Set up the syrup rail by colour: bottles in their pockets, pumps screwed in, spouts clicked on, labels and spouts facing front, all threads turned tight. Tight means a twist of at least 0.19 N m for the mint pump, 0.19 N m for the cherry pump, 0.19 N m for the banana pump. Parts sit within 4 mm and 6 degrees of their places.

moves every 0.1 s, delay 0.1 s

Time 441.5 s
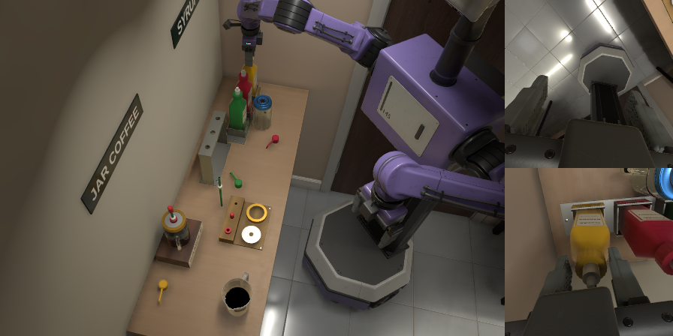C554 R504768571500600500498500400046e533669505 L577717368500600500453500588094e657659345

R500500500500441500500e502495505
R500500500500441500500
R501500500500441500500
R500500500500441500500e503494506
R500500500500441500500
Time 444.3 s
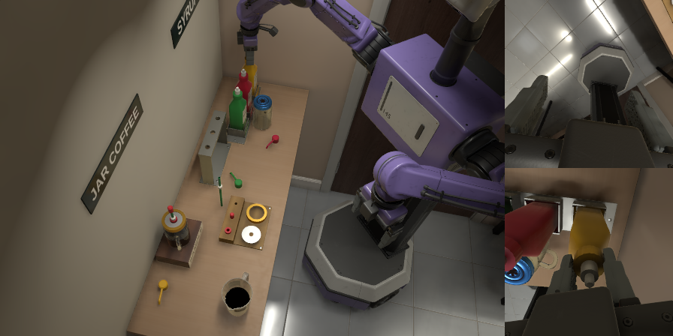C554 R504768571500600500496500600034e540658519 L577717368500600500453500588094e657659345

R500500500500560500500e491510485
R500500500500561500500
R500500501500561500500
R500500501500560500500e494510488
R500500501501560500500
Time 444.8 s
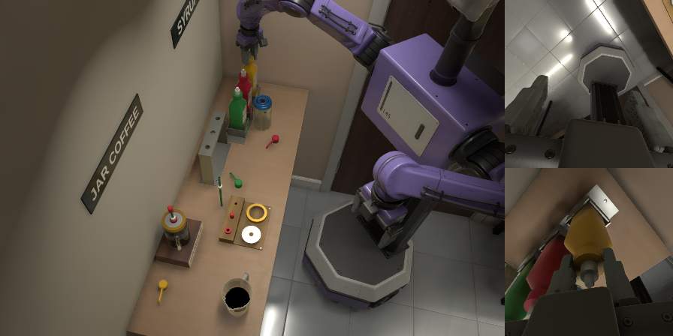C554 R504768571500600500578500563034e537662513 L577717368500600500453500588094e657659344

R500500500501560500500
R500500500501561500500
R501500501501561500500e495508491
R501500501501559500500
R501500501501546500500
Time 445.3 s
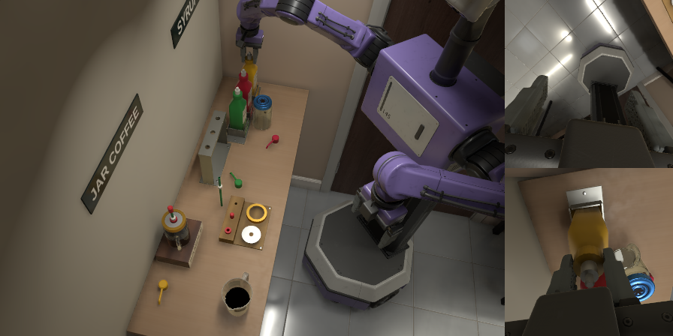C554 R504768570500600499596500473034e535666509 L577717368500600500453500588094e658659345

R501500501501532500500
R501500501501523500500e498505495
R501500501501520500500
R501500501501520500500
R501500501501519500500
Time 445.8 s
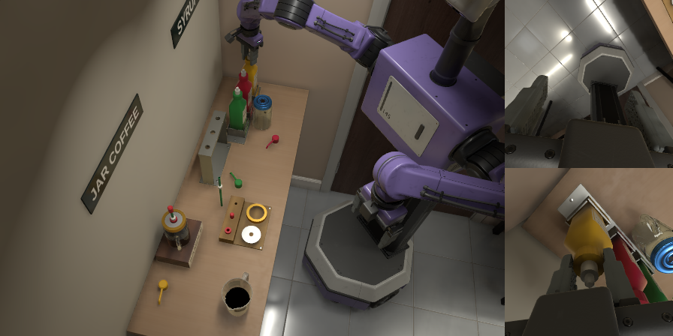C554 R504768570500600499569500427034e534668507 L577717368500600500453500588094e658659345

R501500501501515500500
R501500501501511500500
R500500500500500500500
hold
hold
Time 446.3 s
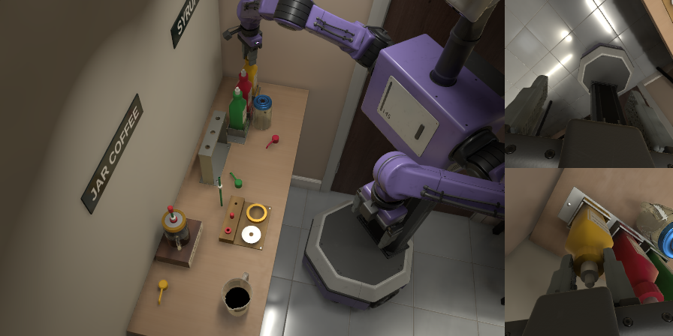C554 R504768571499600500554500416035e533668506 L577717368500600500453500588094e658659345

hold
hold
R501500500500500500517
hold
R500499500
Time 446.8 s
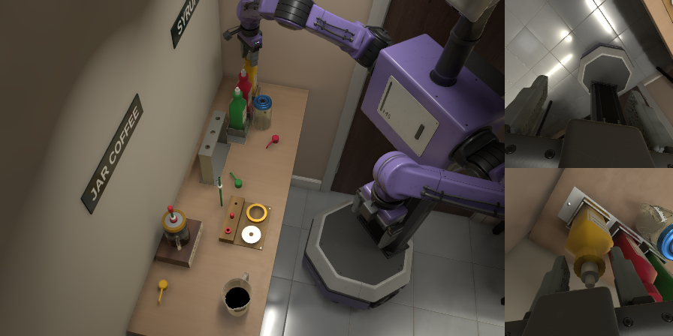C554 R504768571500600500556500417051e533668507 L577717368500600500453500588094e657659345

hold
hold
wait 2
Re504492508
R501500500e509483517
Re513478525
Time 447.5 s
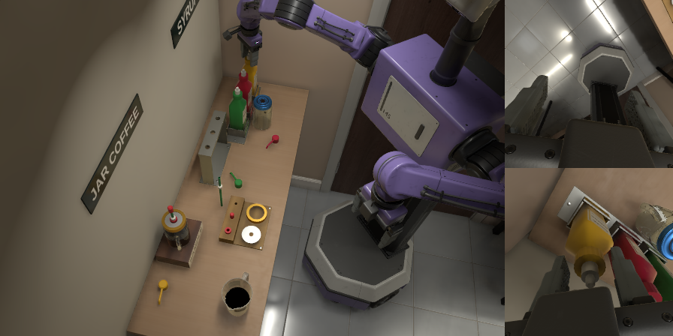C554 R504768571500600500556500417051e534667507 L577717368500600500453500588094e657659345

Re515479527
R500498500e516481526
R499489499e516481518
R499478498500499500500
R498464496500498500500
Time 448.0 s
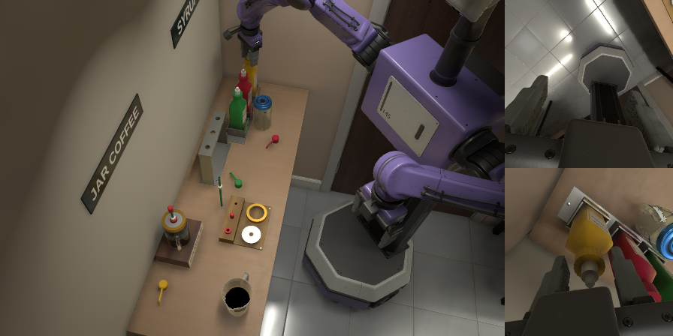C554 R504767571500600499556500417051e540658518 L577717368500600500453500588094e658660345

R498456493500497500500
R498456485500496500500
R500464475500496500500
R502477459501496499500
R503488444501496498500
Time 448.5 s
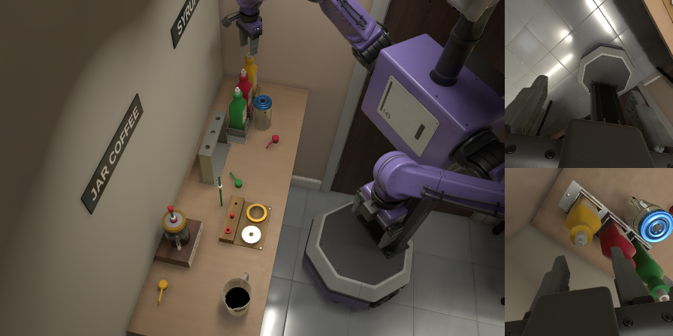C554 R503750566499600500560500420051e548649512 L577717368500600500453500588094e657659345

R506499435502495496500
R508506432503495495500
R514514434504495495500
R519520437504495495500e516508451
R527527443504495494500e516508458
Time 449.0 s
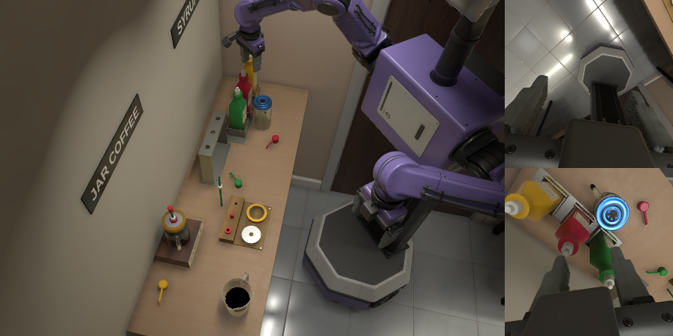C554 R506749538504600504566501425051e556646491 L577717368500600500453500588094e657659345

R533533449505495494500e515503475
R538540458505495494500e510498491
R540545467504495495500e502500498
R537552475503495496500e489510497
R530558481502495497500
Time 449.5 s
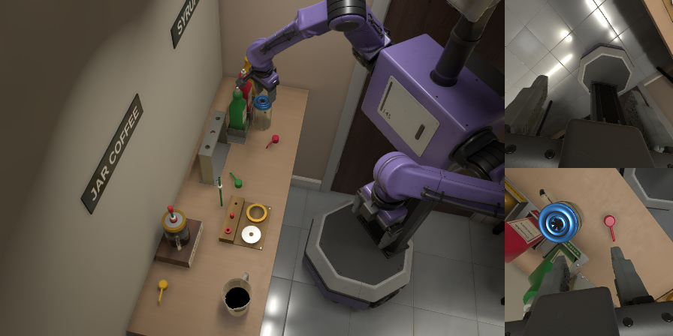C554 R521764516512598513571501430051e562648480 L577717368500600500453500588094e657659345

R520562487501495499500
R511563493500496499500
R504558497499496500500
R501550500499497500500
R500537500
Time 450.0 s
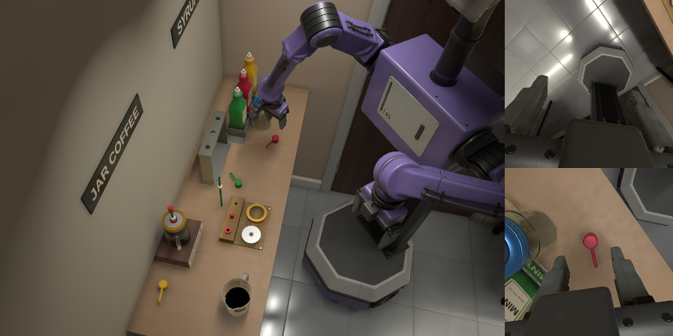C554 R530792510514598516576500435051e547661480 L577717368500600500453500588094e658659345

R501525500500499501500
R500513500500499501500
hold
R500501500
hold
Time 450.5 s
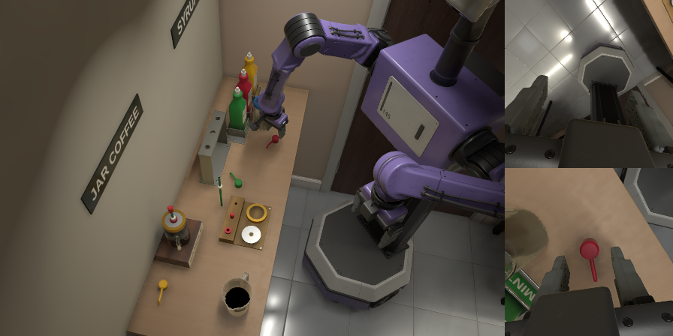C554 R530803511513598516578500437051e540669482 L577717368500600500453500588094e658659345

hold
R500506500
R499514499
R500522499
R499525500
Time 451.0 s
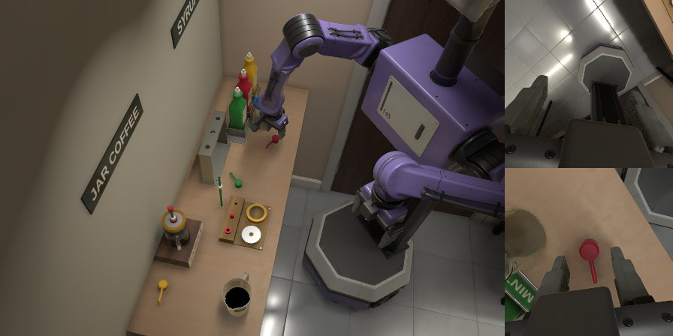C554 R530805510513598516578500437051e539671482 L577717368500600500453500588094e657659345

R500524500
R500520500
R500513500
hold
hold
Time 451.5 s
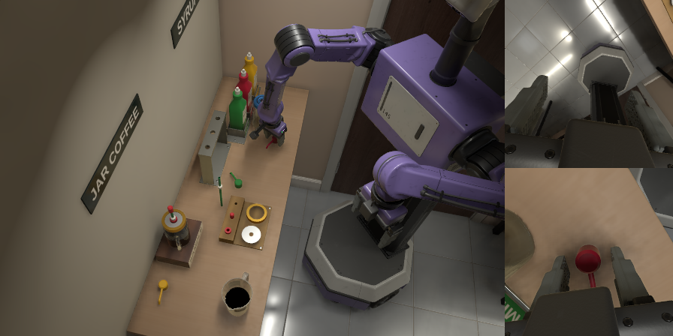C554 R530815510513598516578500437051e534680484 L577717368500600500453500588094e658659345

hold
R500500500500501500460
R500500500500501500460
R500501500500500500460
R500500500500500500490
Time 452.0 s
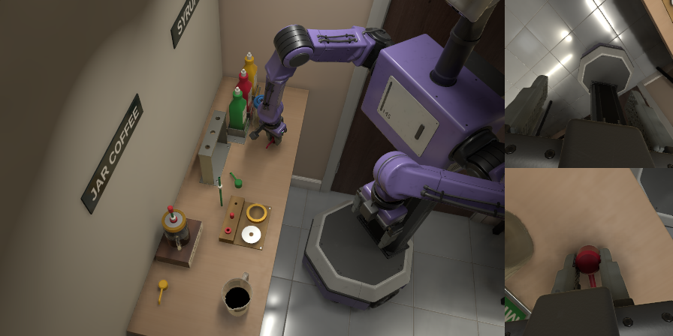C554 R530815510513598516577500437027e534680484 L577717368500600500453500588094e657659345

R500500500500500500490
R500500500500500500490
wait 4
R497490500500497500500
R493479499500493500500
R486463498500486500500
R481452497500480500500
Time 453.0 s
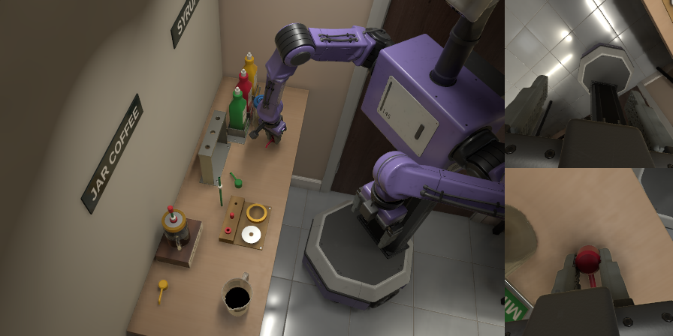C554 R528812510512598516580500440027e535677483 L577717368500600500453500588094e657659345

R474443496500473500500
R470439496501468500500
R468437496501465499500
R467436495501464499500
R467436496500464500500
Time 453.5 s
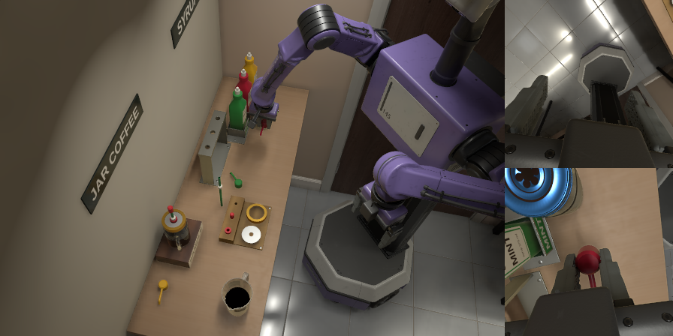C554 R517787508504598520597500478027e549659479 L577717368500600500453500588094e657659345

R467436499500464500500
R468437504500464500500
R469439510500464500500
R474448519500464500500
R480459528500464500500
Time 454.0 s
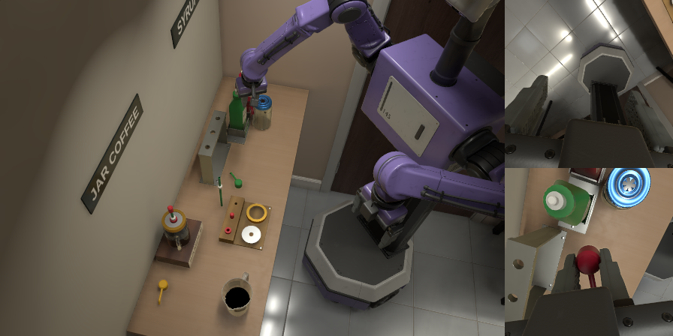C554 R503758509493598519594500533027e563644487 L577717368500600500453500588094e657659345

R490476540501465500500
R497489550501465500500
R503500558500465500500
R505505561500465500500
R505508557500469500500e505503557
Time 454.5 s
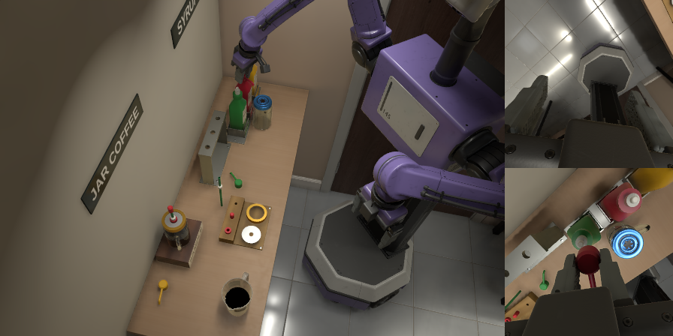C554 R498747527484598512562500579027e568636511 L577717368500600500453500588094e658659345

R504509548501474500500e502506540
R503511532501482500500e496506522
R501512518501488500500e493505510
R501510507e493503502
Re496502500
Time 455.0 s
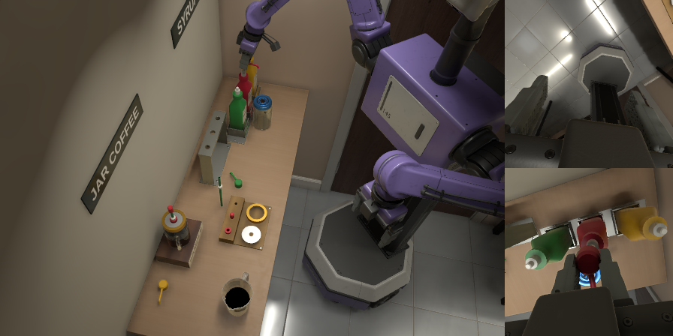C554 R499752546480598505528501596027e568638529 L577717369500600500453500588094e658659345

hold
hold
hold
hold
R499503500501500500500
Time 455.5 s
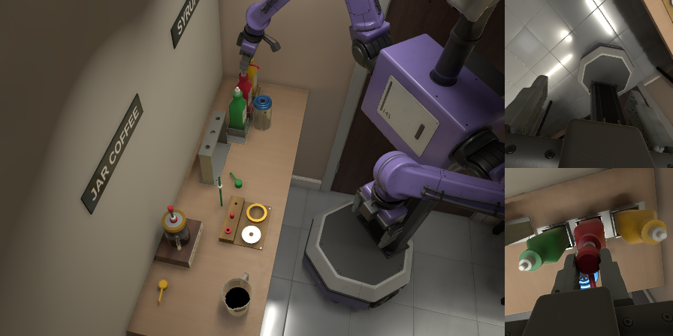C554 R500753547480598505527500596027e567639529 L577717368500600500453500588094e657659345

R499506500502499500500
R500510500
R500512500
R500512500
R500510500
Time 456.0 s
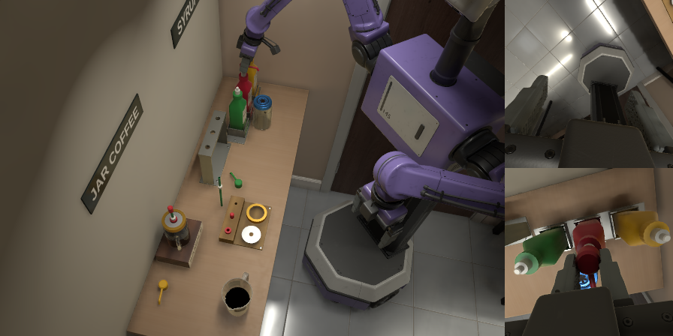C554 R499756547480598507526499597027e564640528 L577717368500600500453500588094e657659345

R500506500
hold
hold
R500506500
R500510500
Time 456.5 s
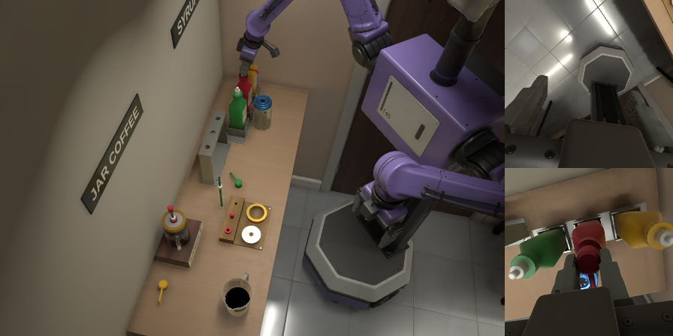C554 R499759547480598507526499597027e562641529 L577717368500600500453500588094e657659345

R501513500
R500516500
hold
hold
hold
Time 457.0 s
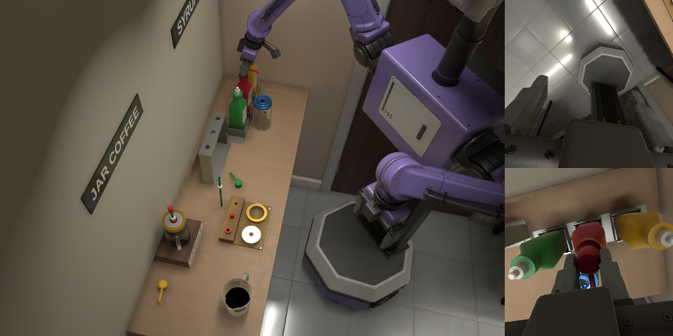C554 R499759547478597507526499597027e562641529 L578717368500600500453500588094e657659344

R500508500
R500502500
R500498501499497497500
R500496501500494498500
R501496501500494499500
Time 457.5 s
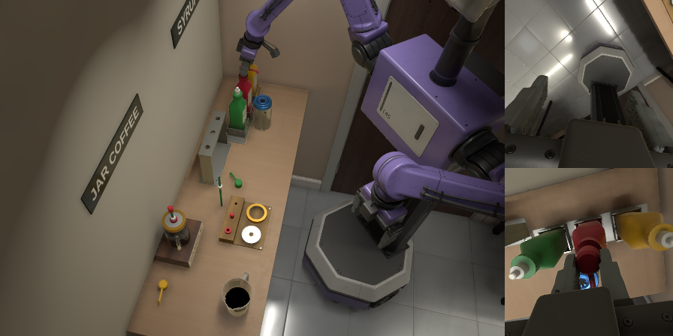C554 R499759547480598506524499597027e563641529 L577718368500600500453500588094e658660345

R502496500
hold
hold
hold
R501500500
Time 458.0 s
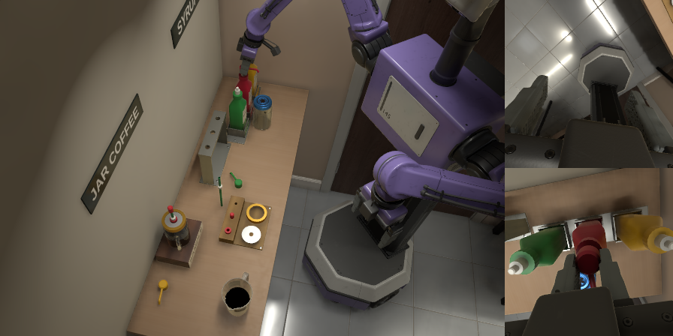C554 R499758547480598505520499598027e564641531 L577717368500600500453500588094e658659345

R501501500
R501501500
R501500500501500499524
hold
hold
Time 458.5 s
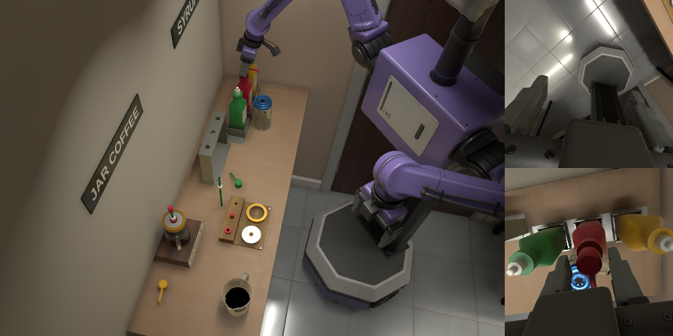C554 R499759547480598505520499598051e563641531 L577717368500600500453500588094e657659345

R500500500500500500500
R500500500
hold
hold
hold
R500489499500497500500
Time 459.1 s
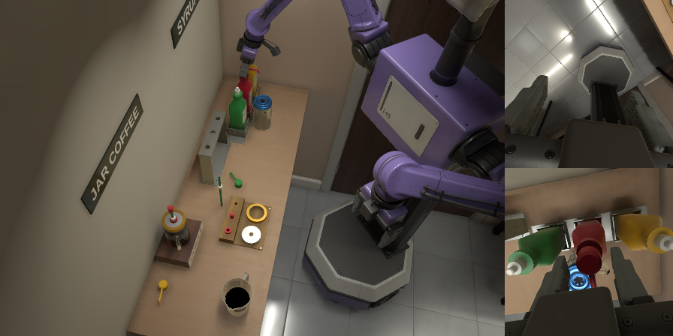C554 R499759547480598505520499598051e563641530 L577717368500600500453500588094e657659345

R499477497500492500500e516491497
R497465486500484500500e520487488
R495462473500476500500e518486477
R491468452500468500500e513489475
R488478437500462500500e505494479
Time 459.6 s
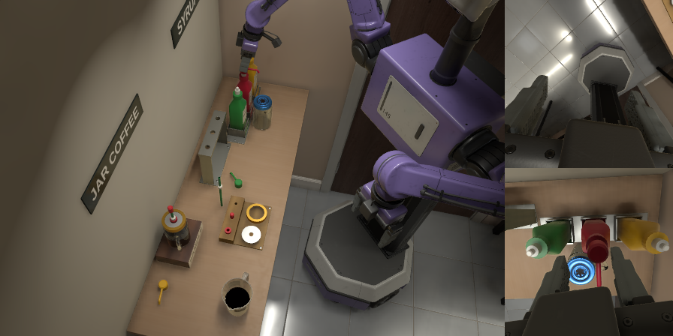C554 R498748543479598502503499600051e569637527 L577717369500600500453500588094e657659345

R489494428500458498500e495499481
R492507427501457496500e485504485
R498522429502458495500e475510488
R502533432503458494500e468515489
R503542437504458494500e462520485
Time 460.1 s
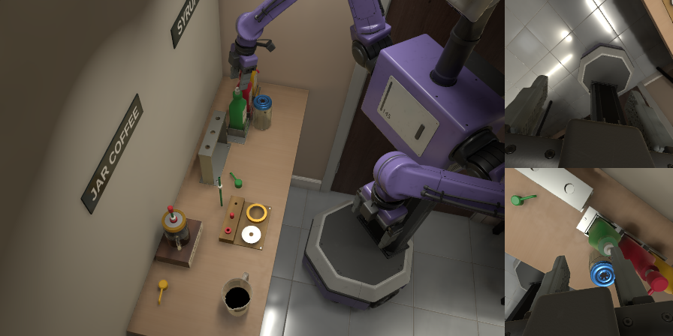C554 R495746512486599492443498582051e566637518 L577717368500600500453500588094e657659345

R503546440505457495500
R501550443506457496500
R501552445506458497500
R500554447506458498500
R499555448504458499500
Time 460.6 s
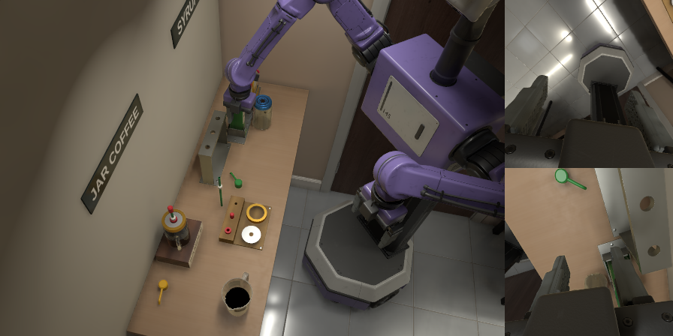C554 R496767485498600496404500529051e549649507 L577717368500600500453500588094e658659345

R498556450502458500500
R498557454500459501500
R499554462500463501500
R499549471499469501500
R499539483499478501500
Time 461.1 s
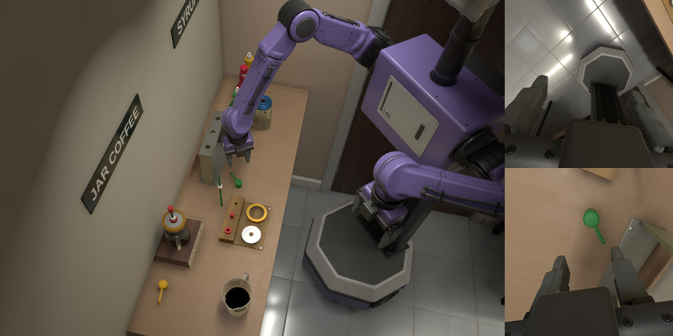C554 R496792463501600501406501465051e535669493 L577717368500600500453500588094e658659345

R499529492499486501500
R499517498
hold
hold
R500500500500500500500
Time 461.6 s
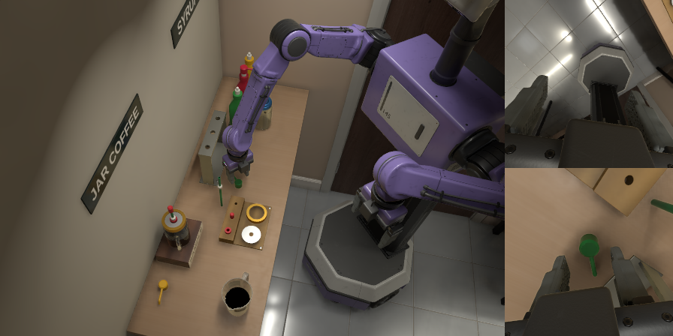C554 R495804459500600500416500446051e532680490 L577717368500600500453500588094e658659345

hold
hold
R500506500
R500514500
R500522500
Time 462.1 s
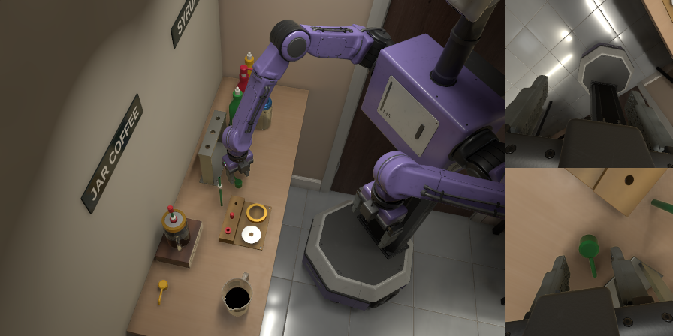C554 R495805459500600500416500445051e531680490 L577717368500600500453500588094e657659345

R500525500
R500524500
R500520500
R500513500
R500506500
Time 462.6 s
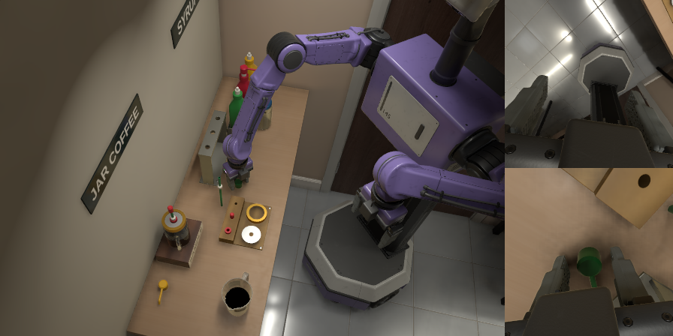C554 R495815459500600500416500446051e530689488 L577717368500600500453500588094e657659345

R500502500
hold
R500500500500500500460
R500500500500500500460
R500500500500500500460
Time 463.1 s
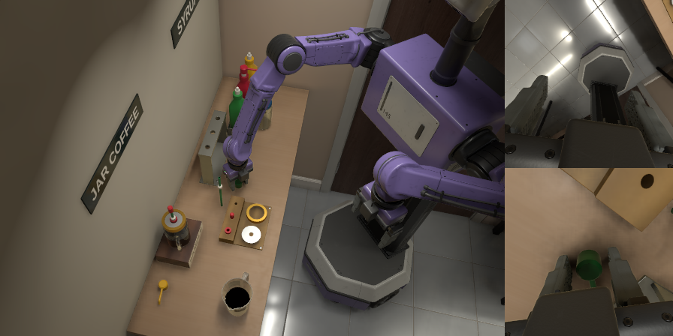C554 R495816459500600500416500445030e530690488 L577717368500600500453500588094e657659345

R500500500500500500490
R500500500500500500490
R500500500500500500490
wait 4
R500491504500504500500
R501481508500510500500
R502467516500520500500
R504457524500529500500
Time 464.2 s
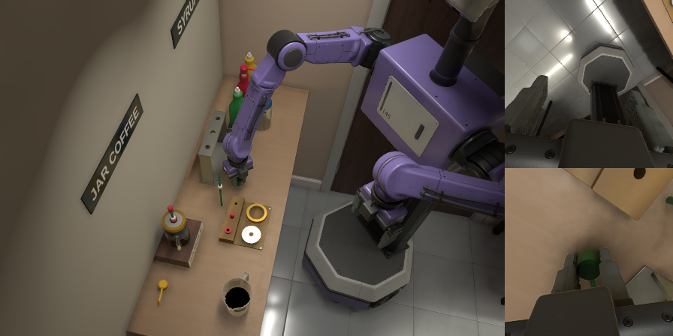C554 R495812460500600500412500452027e530687488 L577717368500600500453500588094e657659345

R505448532500538500500
R505444537500544500500
R505442539500547499500
R506442539500548499500
R506442540501549499500
